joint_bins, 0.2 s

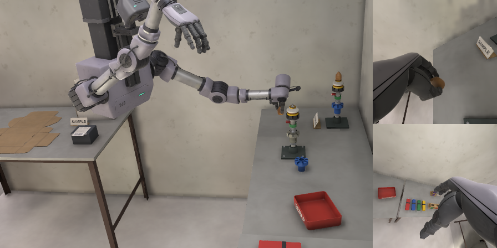R joints 117 -11 35 -2 -115 10, 607 -156 1542, 0 0 -100, 100 0 0, 96, tips 15 -12 123, 26 105 124, 5 106 125, -16 106 122, -40 102 103. L joints 42 33 46 -11 -106 107, 451 672 929, 0 1 -100, 72 -70 -1, 23, tips 15 -28 124, 22 -66 125, 5 -65 125, -12 -43 56, -28 -40 51. Torso joints 470. Base. Camera 1471 -1135 1912, -62 65 -44, 76 64 -13

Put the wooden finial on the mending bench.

128 128 128 128 128 128 255 128 128 128 128 128 128 128 128 128 128 128 128 128 128 128 106 128 137 138 137 136 22 128 130 129 128 127 129 128 127 129 128 128 128 128 128 128 128 128 128 128
